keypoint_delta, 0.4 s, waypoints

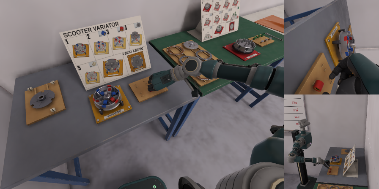R 59 491 423, -28 81 52, -88 0 -47, 17, tips 15 24 124, 15 70 125, 6 43 74, -10 41 66, -22 39 59. Base. Camera 555, 0 80 61, 100 0 0

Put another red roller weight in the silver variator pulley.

R492529507495499497510499507t500507500i500495500m500500500r500500499l500500499
